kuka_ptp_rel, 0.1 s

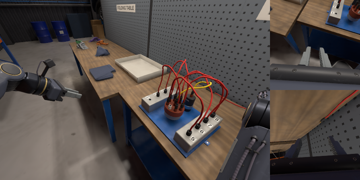R joints 16 34 -44 62 -44 54 -92, 374 -758 994, -24 -77 -59, 92 -38 11, 71. L joints -33 -7 -40 91 13 65 -59, 451 271 1113, 51 -49 -70, -68 -73 1, 23. Torso joints 405. Base. Camera 59 0 1433, 80 1 -60, 1 -100 0

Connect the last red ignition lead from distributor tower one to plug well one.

R: PTP_REL {A1 4.45, A2 2.78, A3 1.56, A4 -5.08, A5 1.34, A6 -0.71, A7 -3.42}
